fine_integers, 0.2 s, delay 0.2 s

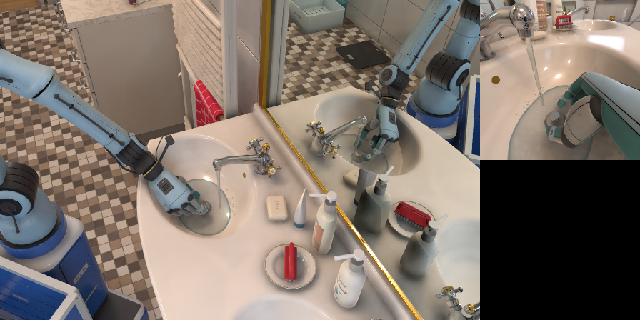R 464 -488 767, 43 -36 -82, -64 -77 0, 27, tips 19 25 148, 19 87 149, 7 53 83, -12 49 73, -26 47 67. Camera -301 -926 1822, 66 26 -71, 38 -93 0
46381,-48797,76703,26519,-9686,8229,2730,1907,2461,14774,1872,8690,14896,749,5253,8255,-1179,4884,7328,-2578,4689,6677

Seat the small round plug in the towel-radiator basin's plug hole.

43901,-49228,83659,26455,-9630,8329,3821,1798,1573,14785,1770,9572,14918,748,5198,8817,-1180,4913,7666,-2519,4662,7007
